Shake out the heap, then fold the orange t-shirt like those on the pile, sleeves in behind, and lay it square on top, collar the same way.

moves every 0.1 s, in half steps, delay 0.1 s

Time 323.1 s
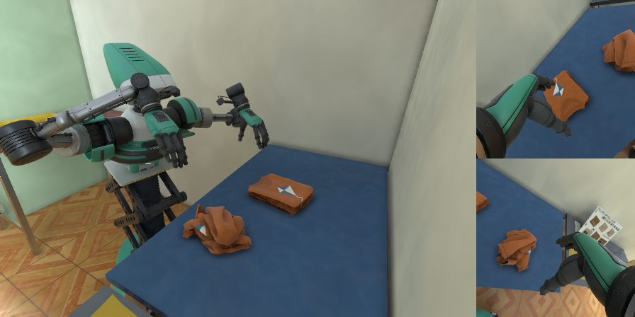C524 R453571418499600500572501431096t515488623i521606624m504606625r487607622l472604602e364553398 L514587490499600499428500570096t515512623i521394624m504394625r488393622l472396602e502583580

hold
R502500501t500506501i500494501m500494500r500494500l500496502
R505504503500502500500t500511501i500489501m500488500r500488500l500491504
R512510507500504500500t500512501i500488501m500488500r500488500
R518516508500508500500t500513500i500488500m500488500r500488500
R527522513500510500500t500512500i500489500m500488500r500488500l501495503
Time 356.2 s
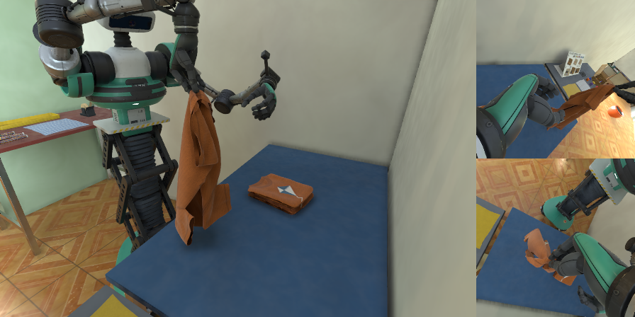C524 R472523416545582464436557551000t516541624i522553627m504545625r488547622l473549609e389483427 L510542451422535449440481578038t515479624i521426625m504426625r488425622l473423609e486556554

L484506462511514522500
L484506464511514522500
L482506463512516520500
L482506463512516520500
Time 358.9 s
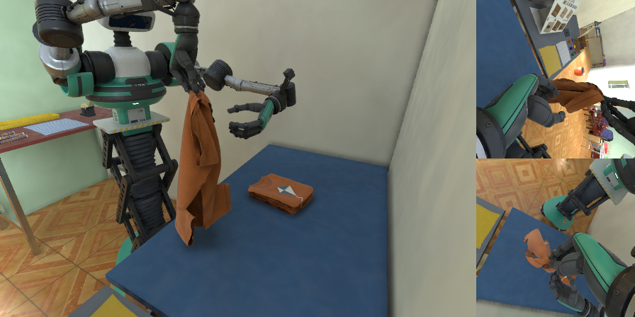C524 R472523416545582464436557551000t516541624i522553627m504545625r488547622l473549609e389483427 L497545427401500487489442581039t515480624i521426625m504426625r488425622l473423609e481523512

L481502497e516560536
L472500496e513562539
L466500495e509556534
L462500495
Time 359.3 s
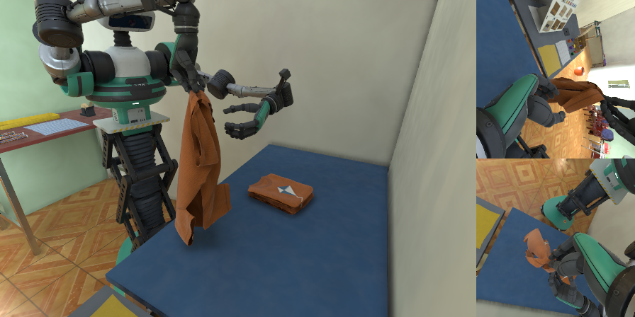C524 R473523416545582464436557551000t516541624i522553627m504545625r488547622l473549609e389483427 L492545427401500487489442581039t515480624i521426625m504426625r488425622l473423609e483534519

L463502496
L463500496
L465500497
L466500495
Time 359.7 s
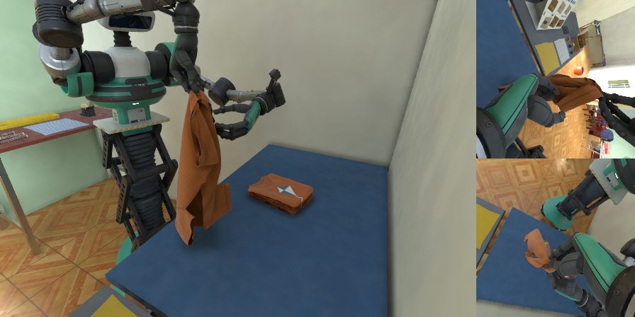C524 R472523416545582464436557551000t516541624i522553627m504545625r488547622l473549609e389483427 L486545426401500486489442581039t515480624i521426625m504426625r488425622l473423609e483540522

L474500497
L483500498
hold
hold
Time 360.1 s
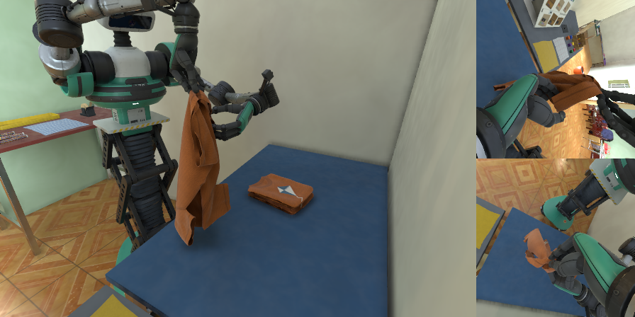C524 R472523416545582464436557551000t516541624i522553627m504545625r488547622l473549609e389483427 L481545425401500486489442581039t515480624i521426625m504426625r488425622l473423609e483544524

hold
Lr500501500
Lt500495500i500505500m500505500r500505500l500504500
Lr500505500
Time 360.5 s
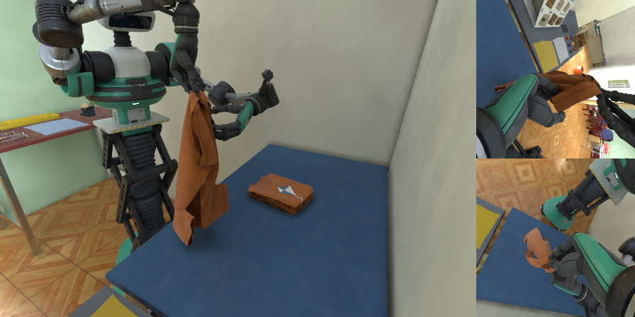C524 R472523416545582464436557551000t516541624i522553627m504545625r488547622l473549609e389483427 L481545425401500486489442581037t515479624i521427625m504427625r488427622l473424609e483544524

Lt500495500i500505500m500505500r500505500l500505500
Lt500496500i500505500m500505500r500505500l500505500
Lt500496500i500505500m500505500r500505500l500505500
Lt500496500i500505500m500505500r500505500l500505500
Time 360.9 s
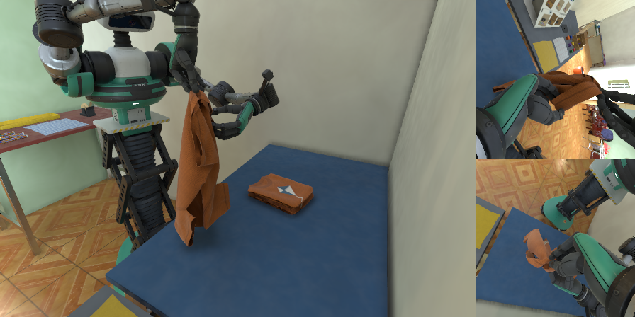C524 R472523416545582464436557551000t516541624i522553627m504545625r488547622l473549609e389483427 L481545425401500486489442581024t515473624i521434625m504434625r488433622l473431609e483544524

Lt500496500i500505500m500505500r500505500l500505500
Lt500496500i500505500m500505500r500505500l500505500
Lt500496500i500505500m500505500r500505500l500505500
Lt500496500i500505500m500505500r500505500l500505500
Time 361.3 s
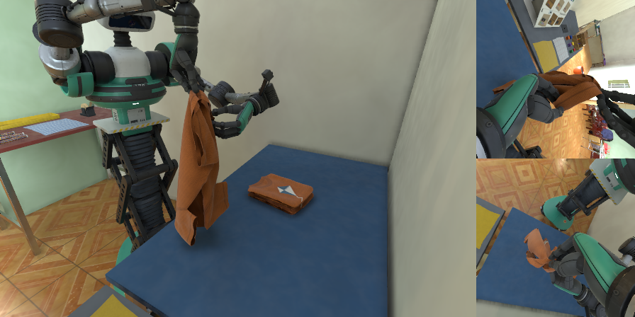C524 R472523416545582464436557551000t516541624i522553627m504545625r488547622l473549609e389483427 L481545425401500486489442581013t515468624i521440626m504440625r488440622l472437609e483544524

Lt500495500i500506500m500505500r500505500l500505500
Lt500495500i500506500m500505500r500505500l500505500
Lt500495500i500506500m500505500r500505500l500505500
Lt500495500i500506499m500505500r500506500l500505500
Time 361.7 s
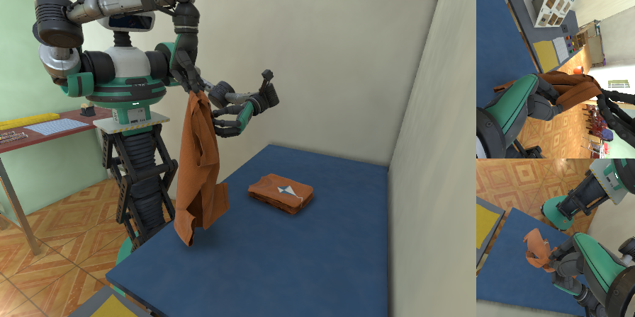C524 R472523416545582464436557551000t516541624i522553627m504545625r488547622l473549609e389483427 L481545425401500486489442581001t515463625i521447626m504446625r488446622l472443609e483544524

Lt500495500i500507499m500505500r500506500l500506500
Lt500494500m500505500r500505500l500506500
Lt500492499m500505499
Lt501485495i499507497m500504497
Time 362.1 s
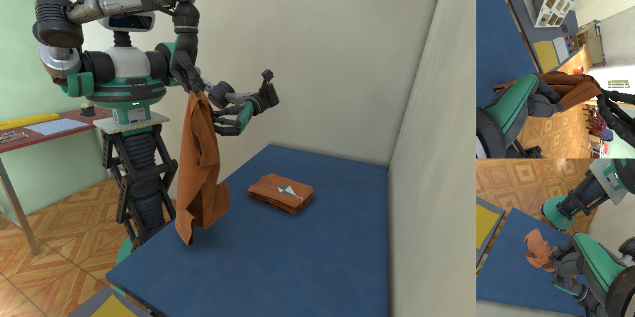C524 R472523416545582464436557551000t516541624i522553627m504545625r488547622l473549609e389483427 L481545425401500486489442581000t515462626i521450625m504450627r488452622l472450610e483544524

Lt504467485i498517493m501509495
Lt507453472i496525487m501514492
Lt508451469i497526485m501515491
hold
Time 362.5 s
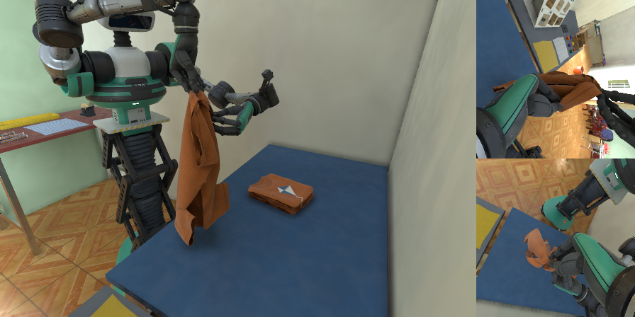C524 R472523416545582464436557551000t516541624i522553627m504545625r488547622l473549609e389483427 L481545425401500486489442581000t515460625i521452625m505450626r488453622l472451609e483544524

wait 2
Rt505543473i495470484m501490493r500501500 Li496526485
Rt503529485i497482492m500498497r499506500l499505501
Rt500504497i498500498m500512501r500512500l499511501
Rt499489500i499510499m500519502r500515501l499519501
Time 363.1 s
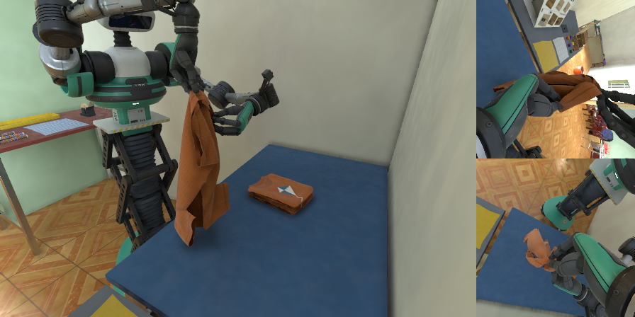C524 R472523416545582464436557551000t516542624i522555627m504549625r487553622l472554610e389483427 L481545425401500486489442581000t515459625i522451625m505450626r488453622l472451609e483544524

Rt499486500i499512498m500516500r501509499l500513499 Lt507454470
Rt499485501m500510500r500507499
Rt500494501i500504500m500503500l501501499
Rt500499500
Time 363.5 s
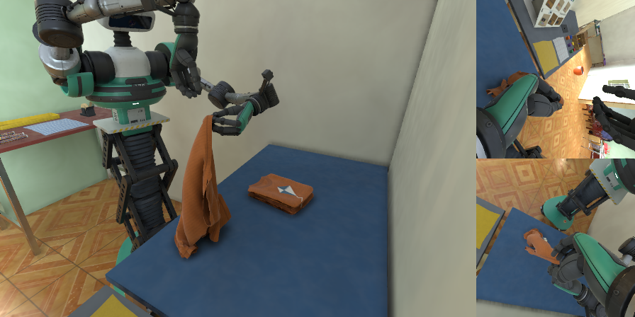C524 R472523416545582464436557551024t515527624i521566625m504566625r487564621l472567609e389483427 L481545425401500486489442581000t515459625i522451625m505450626r488453622l472451609e483544524

Rt500502500i500498500m500499500
Ri500499500
Rt500501500
hold
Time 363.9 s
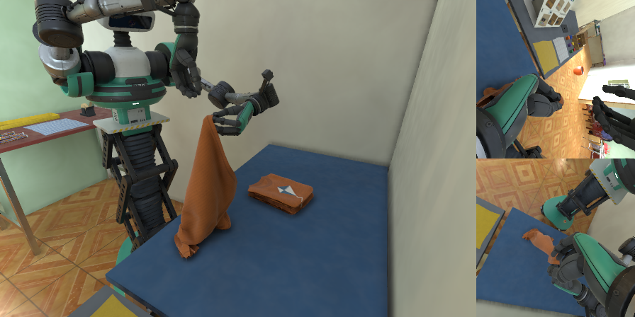C524 R472523416545582464436557551021t515529624i521565625m504565625r487565621l473567609e389483427 L481545425401500486489442581000t515459625i522451625m505450626r488453622l472451609e483544524

hold
hold
R495496497500498500500t500496500i500504500m500504500r500505500l500505500
R489492494500496500500t500490500i500510500m500510500r500510500l500510500 L501496503
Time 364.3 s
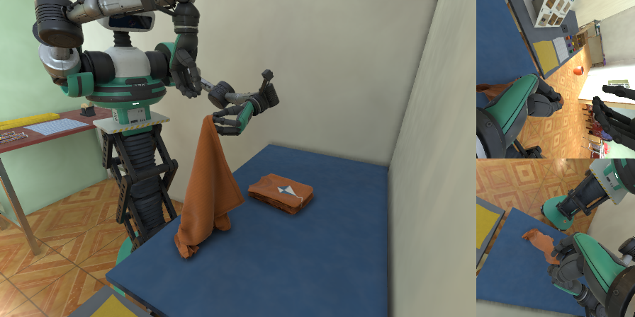C524 R472522416545582464436557551023t515528624i521566625m504566625r487566621l473568609e388483427 L481545425401500486489442581000t515459625i522451625m505450626r488453622l472451609e483544524

R482484488500494500500t500485500i500514500m500515500r500513500l500515500 L503494504
R473478483500490500500t500486500i500514500m500514500r500514500l500514500 L504492505
R463472475500484500500 L508490507
R457470470500480500500i500504500l500503500 L510486508
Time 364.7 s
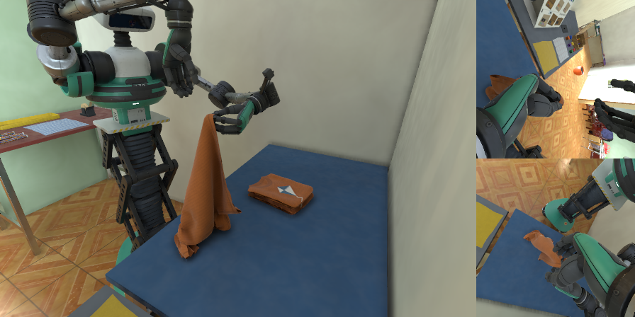C524 R468519414547582467433557548052t515513624i521581625m504581626r487581621l472584609e386482425 L482544426401500486489442581000t515459625i522451625m505450626r488453622l472451609e483544525

R457474467499474502500 L511482508499498497500
R460484469498470504500 L510480508498496495500
R465494469499464506500 L510480508498494492500
R468500471498462508500 L510480508494494490500
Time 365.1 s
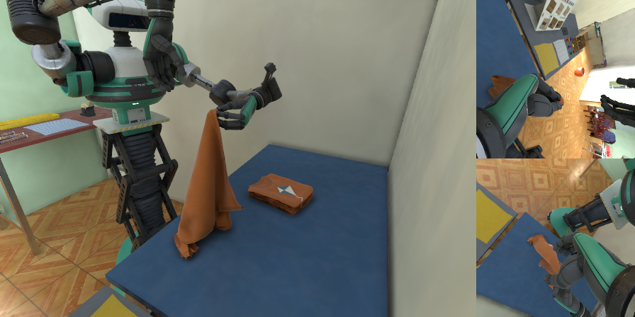C524 R459515407552583477424556531057t515511624i521583625m504583625r487584621l472585609e376481420 L484540427401503484485444581000t515459625i522451625m505450626r488453622l472451609e485543527

R472504473498460508500 L511480508493492487500
R472504476498460508500e479494493 L510478508493492487500
R474504477498460508500e478486499 L509478509495492488500
R476504478498460508500 L507476508495492488500
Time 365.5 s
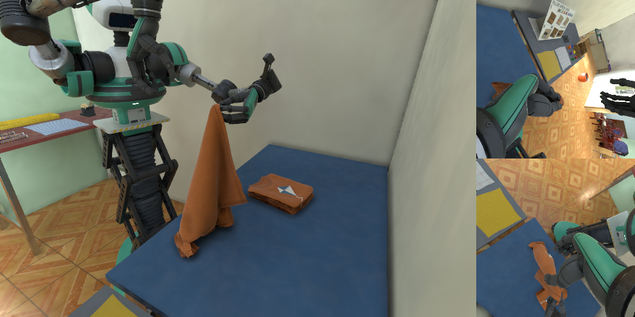C524 R454516402552585491415552508057t515511624i521583625m504583625r487584621l472585609e372480419 L486536429403511479476449583000t515459625i522451625m505450626r488453622l472451609e487543531

R478506479500460509500 L506478510495490488500
R479506480498460508500e486496497 L507476508493490487500
R481508480498460508500e486488501 L508478507493492487500
R483508481498460508500e487492499 L506478506492492489500
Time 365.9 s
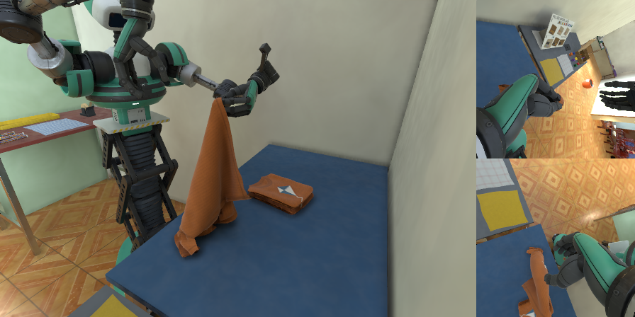C524 R449518399548588505414548483057t515511624i521583625m504583625r487584621l472585609e369480418 L488533430406518472467455583000t515459625i522451625m505450626r488453622l472451609e488543535

R485508482498460508500e490500497 L506478506494492490500
R485508482498460508500 L506478506495492488500
R486510483498462508500 L504478505493492487500
R488510484499462506500 L503476504493490487500
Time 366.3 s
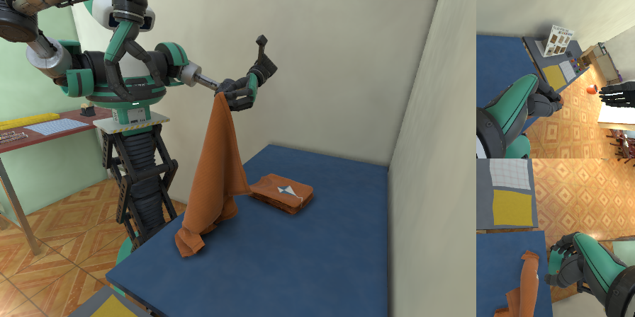C524 R446519396541590515418543462057t515511624i521583625m504583625r487584621l472585609e367480418 L489529431409524467460460582000t515459625i522451625m505450626r488453622l472451609e489543537

R489510487499460506500 L503478504495490488500
R489510487498460508500 L503476504493492487500
R489510487496460507500 L501476503493492487500
R490512485494460506500 L502476501493492487500
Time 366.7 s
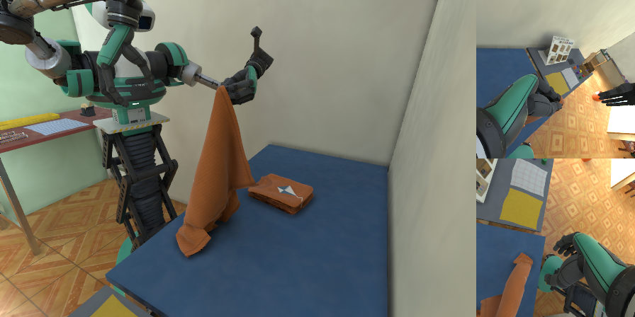C524 R444522393530592525431539438057t515511624i521583625m504583625r487584621l472585609e365481416 L490524431414530459450469581000t515458625i522451625m505450626r488453622l472451609e491542541

R491512488492460502500 L501474498494492485500
R491514488489462499500 L501472498493492484500
R488514489489462496500 L500472500491492484500e508488514
R488516489489462496500 L500470500492492482500
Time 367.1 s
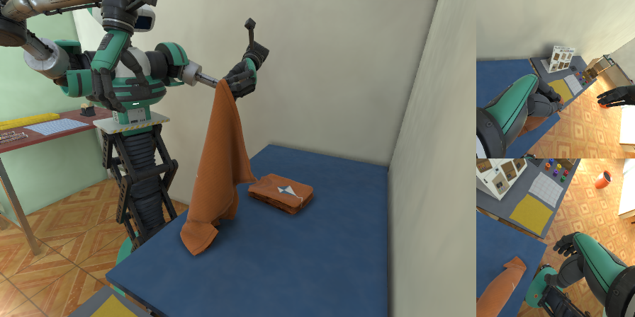C524 R442524391523594526448535422057t515511624i521583625m504583625r487584621l472585609e362482415 L491520431419536454444477580000t515458625i522451625m505450626r488453622l472451609e492541542

R488518489486462497500 L500470500492492482500
R490520490486462497500 L500470500492492482500
R490520490486462497500 L501470498491492484500
R490522490489462496500 L501468498491492484500
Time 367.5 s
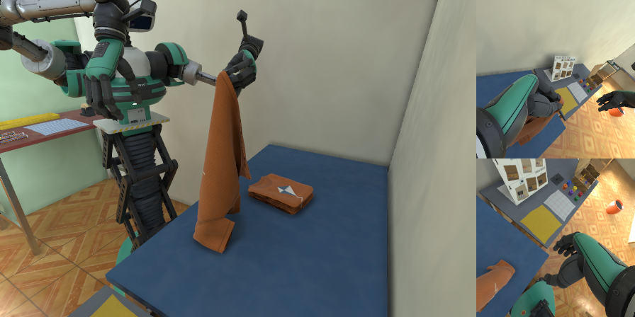C524 R439529388518596523475527407057t515511624i521583625m504583625r487584621l472585609e352486412 L491514430428543446437490577000t515458625i522451625m505450626r488453622l472451609e493538544

R490522490489462496500 L500470500492492482500
R491524491489462496500 L500472500492492482500
R492524493487460495500 L500472500494492483500
R493524496486460497500 L500474500493492484500
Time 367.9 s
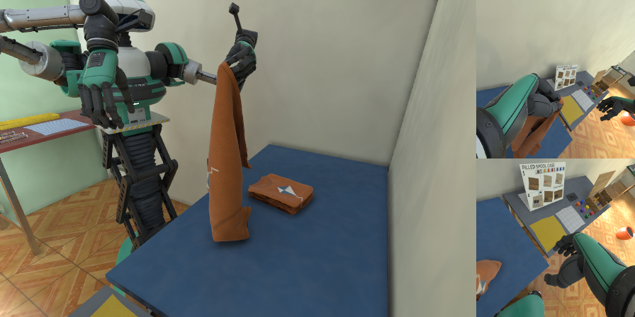C524 R437534386515597519502519402057t515511624i521583625m504583625r487584621l472585609e344490411 L492508430436549440432502574000t515458625i522451625m505450626r488453622l472451609e494536545

R493522496486462497500 L498474499491492484500
R495522497489462496500 L498478499492492482500
R496524498489464494500 L499480502493492480500
R498524499493466492500 L497482501494494478500
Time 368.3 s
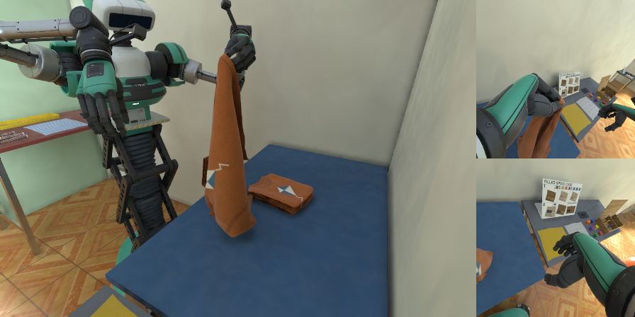C524 R436538385513598514528510405057t515511624i521583625m504583625r487584621l472585609e337494410 L492504429446552434429515569000t515458625i522451625m505450626r488453622l472451609e495535546

R498524499500474484500 L497482501495498472500
R499522497508480477500 L496482500497500464500
R497524496514484474500 L496482500497502460500
R498522499517486473500 L494482499497504460500
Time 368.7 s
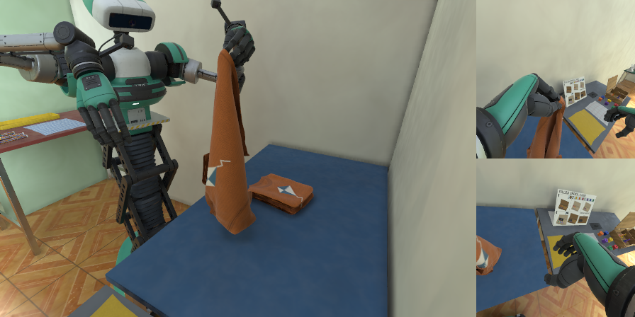C524 R436543385523595520544508411057t515511624i521583625m504583625r487584621l472585609e329501410 L492501429460561432435533568000t515458625i522451625m505450626r488453622l472451609e495533546

R500524500518486471500 L495484497499504461500
R504524502516486470500 L494484499500504459500
R504526500515486472500 L494486499500504459500
R506526501515486472500 L494486499498504458500
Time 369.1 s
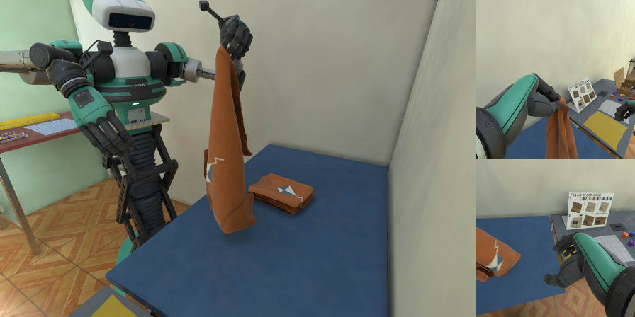C524 R438548386538586534555508417057t515511624i521583625m504583625r487584621l472585609e322507411 L491498429476570432448550570000t515458624i522451625m505450626r488453622l472451609e496530546

R508526502515484472500 L494488499497502460500
R510526503515484472500 L492490498499502461500
R510524503515486472500 L492490498499504461500
R510526503514488474500 L493492496499504461500
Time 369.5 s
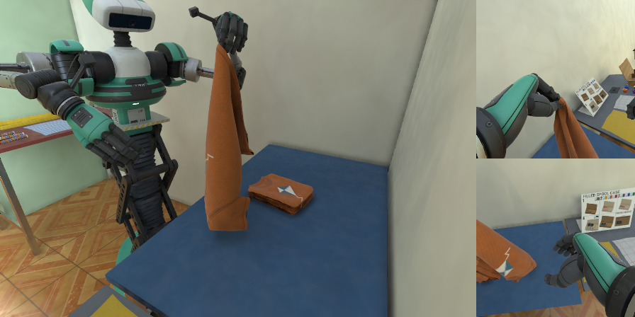C524 R440553387549573547565505424057t515511624i521583625m504583625r487584621l472585609e320511412 L490496428495573432466563570000t515458624i522451625m505450626r488453622l472451609e496527546

R509524505513488475500 L495494497499504465500e503486506
R509520505512490479500 L494494499499502470500
R509516505510492482500 L496496500499502477500
R509512505507494488500 L496496500499502481500
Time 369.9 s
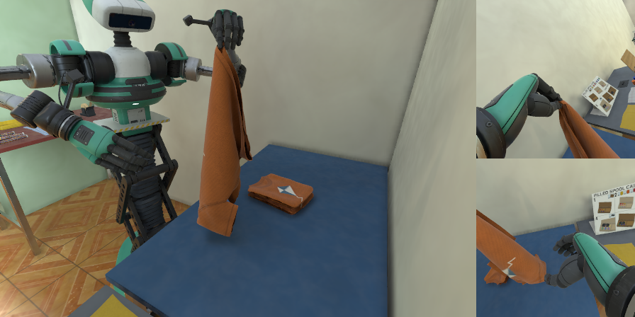C524 R442557388556561556570501429057t515511624i521583625m504583625r487584621l472585609e321516411 L490495428509572431481570569000t514457624i522451625m505450626r488453622l472451609e497526547

R505508503505494491500 L498498499501502487500
R504504502503496495500 L498498499500500491500
hold
hold
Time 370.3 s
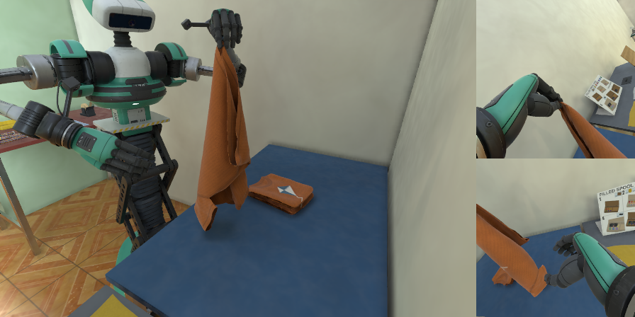C524 R443558388557557559572500431057t515511624i521583625m504583625r487584621l472585609e322518411 L490495427514571431486571569000t515457624i522451625m505450626r488453622l472451609e497525547

hold
hold
hold
hold
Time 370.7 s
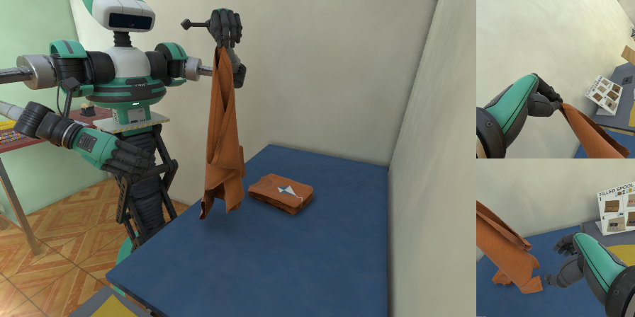C524 R443558388557557559572500431057t515511624i521583625m504583625r487584621l472585609e322518411 L490495427514571431486571569000t515457624i522451625m505450626r488453622l472451609e497525547

hold
hold
hold
hold
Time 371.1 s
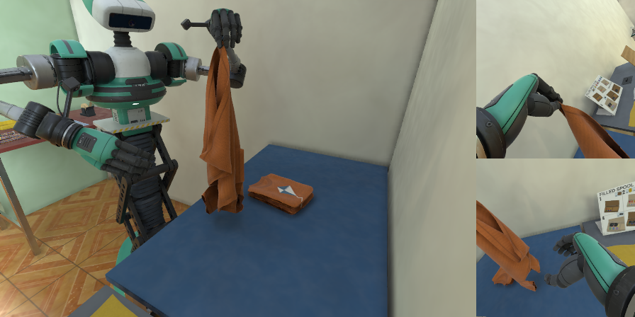C524 R443558388557557559572500431057t515511624i521583625m504583625r487584621l472585609e322518411 L490495427514571431486571569000t515457624i522451625m505450626r488453622l472451609e497525547

hold
hold
hold
hold
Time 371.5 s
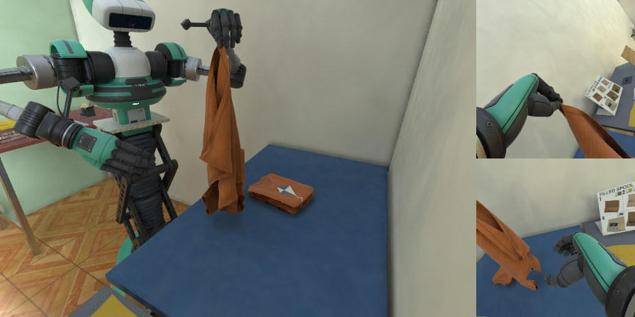C524 R443558388557557559572500431057t515511624i521583625m504583625r487584621l472585609e322518411 L490495427514571431486571569000t515457624i522451625m505450626r488453622l472451609e497525547

hold
hold
hold
hold
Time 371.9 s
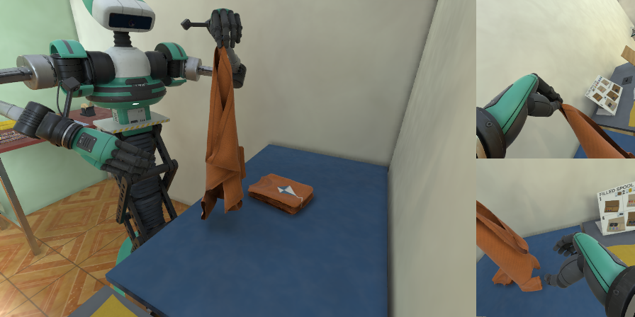C524 R443558388557557559572500431057t515511624i521583625m504583625r487584621l472585609e322518411 L490495427514571431486571569000t515457624i522451625m505450626r488453622l472451609e497525547

hold
hold
hold
hold
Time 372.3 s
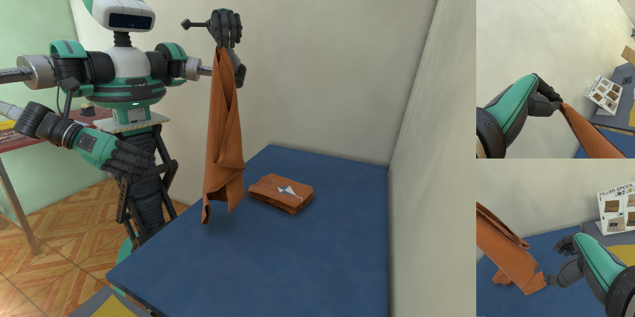C524 R443558388557557559572500431057t515511624i521583625m504583625r487584621l472585609e322518411 L490495427514571431486571569000t515457624i522451625m505450626r488453622l472451609e497525547

hold
hold
hold
hold
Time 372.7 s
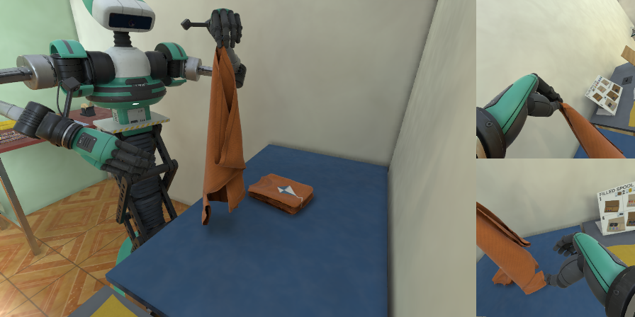C524 R443558388557557559572500431057t515511624i521583625m504583625r487584621l472585609e322518411 L490495427514571431486571569000t515457624i522451625m505450626r488453622l472451609e497525547

hold
hold
hold
hold
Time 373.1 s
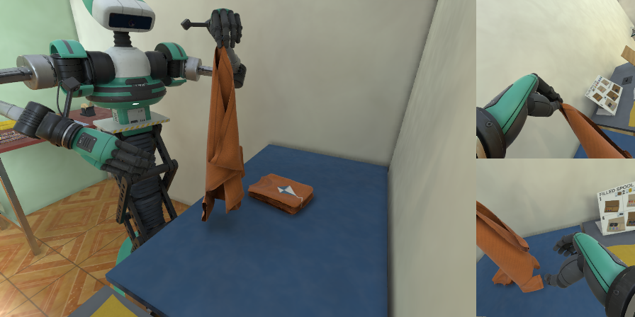C524 R443558388557557559572500431057t515511624i521583625m504583625r487584621l472585609e322518411 L490495427514571431486571569000t515457624i522451625m505450626r488453622l472451609e497525547

hold
hold
hold
hold
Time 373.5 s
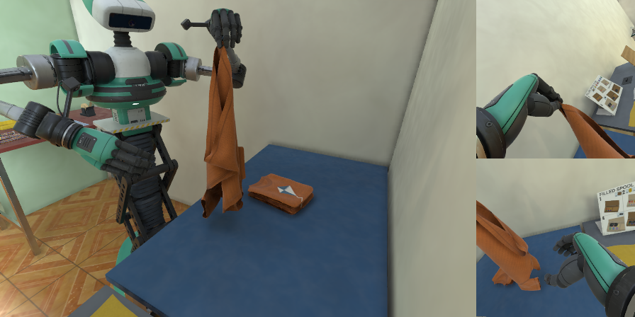C524 R443558388557557559572500431057t515511624i521583625m504583625r487584621l472585609e322518411 L490495427514571431486571569000t515457624i522451625m505450626r488453622l472451609e497525547

hold
hold
hold
hold
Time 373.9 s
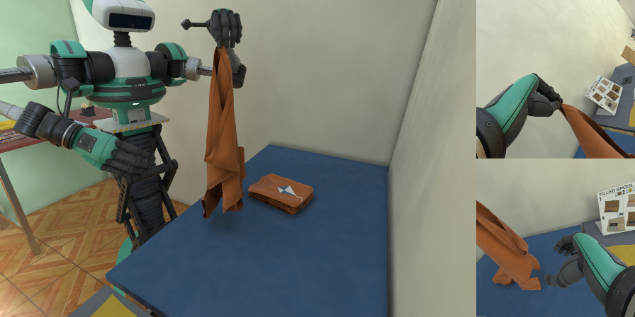C524 R443558388557557559572500431057t515511624i521583625m504583625r487584621l472585609e322518411 L490495427514571431486571569000t515457624i522451625m505450626r488453622l472451609e497525547

hold
hold
hold
hold
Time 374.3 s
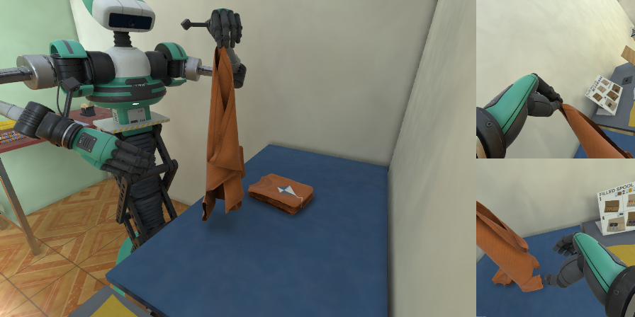C524 R443558388557557559572500431057t515511624i521583625m504583625r487584621l472585609e322518411 L490495427514571431486571569000t515457624i522451625m505450626r488453622l472451609e497525547

hold
hold
hold
hold
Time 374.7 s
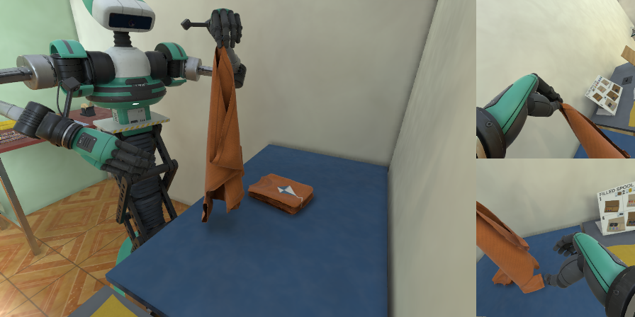C524 R443558388557557559572500431057t515511624i521583625m504583625r487584621l472585609e322518411 L490495427514571431486571569000t515457624i522451625m505450626r488453622l472451609e497525547

R505500503t500502500i500499500m500499500r500499500
R511500506500502500500t500506500i500495500m500495500r500495500l500496500
R524500511502504501500e515490494
R534498512502506501500i500495500m500495500r500495500l500496500e523486492
R546498516502508501500t501505500m500498500l500497500
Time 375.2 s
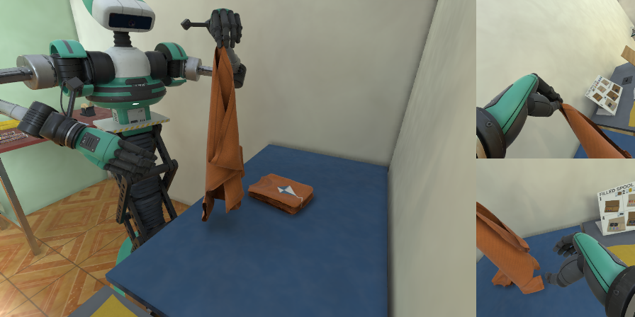C524 R446558390557557559571501430048t515516624i521578625m504579626r487579621l472582609e325516410 L490495427514571431486571569000t515457624i522451625m505450626r488453622l472451609e497525547

R551500519501508503500t501518497i500491499m500495499
R555500521501508503500t500503500i500497500m500498500
R553500520501510503500t500495500i500501500m500500499
R553500520502510501500m500502500
